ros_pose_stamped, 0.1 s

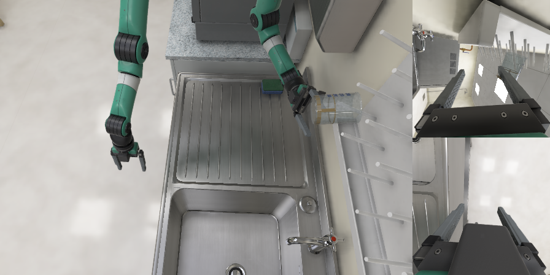R 425 -292 993, 18 -4 -98, 0 -100 4, 80. L 367 308 1272, 93 12 35, -37 25 89, 80. Base. Camera 821 32 2000, -47 -4 -88, -5 100 -2
right_pose: {position: {x: 0.4254, y: -0.2924, z: 0.9929}, orientation: {x: 0.996, y: 0.000, z: 0.088, w: 0.020}}
right_gripper: {position: 0.0800}
left_pose: {position: {x: 0.3674, y: 0.3080, z: 1.2716}, orientation: {x: 0.307, y: 0.479, z: 0.529, w: 0.630}}
left_gripper: {position: 0.0800}
base: {forward: 0.0000, left: 0.0000, turn_left: 0.000}

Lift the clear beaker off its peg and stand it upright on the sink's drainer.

right_pose: {position: {x: 0.4253, y: -0.2923, z: 0.9930}, orientation: {x: 0.996, y: 0.000, z: 0.088, w: 0.020}}
left_pose: {position: {x: 0.3611, y: 0.3020, z: 1.3030}, orientation: {x: 0.328, y: 0.388, z: 0.585, w: 0.633}}
base: {forward: -0.0002, left: 0.0000, turn_left: 0.000}
